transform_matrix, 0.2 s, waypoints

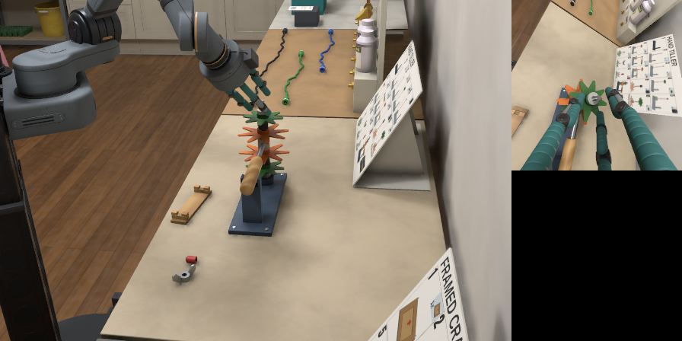R 530 -171 235, 58 34 -74, 63 39 67, 49. Base. Camera 43 -1511 792, 29 84 -46, 94 -35 -4
matrix: -0.514 0.630 0.583 0.530 0.858 0.388 0.337 -0.171 -0.014 0.673 -0.739 0.235; gripper: 0.049
base: 0.000 0.000 0.000

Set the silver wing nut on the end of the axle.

matrix: -0.677 0.559 0.479 0.476 0.732 0.577 0.362 -0.215 -0.074 0.596 -0.800 0.239
